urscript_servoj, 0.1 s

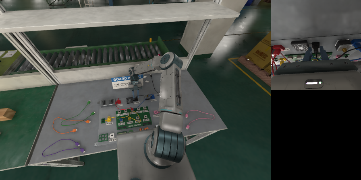R joints 23 70 43 88 143 -73 32, 504 52 40, -53 1 -85, 1 -100 -1, 27. Torso joints 598. Base. Camera -2 138 802, 60 -10 -79, -16 -99 0
servoj([0.3941, 1.2216, 0.7471, 1.5368, 2.5009, -1.2679, 0.5594])
rq_move(191)
set_torso([0.598])
set_base([0.000, 0.000, 0.0000])

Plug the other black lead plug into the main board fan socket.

servoj([0.4030, 1.1882, 0.7660, 1.5324, 2.5132, -1.2870, 0.5505])
set_base([0.000, 0.000, -0.0004])
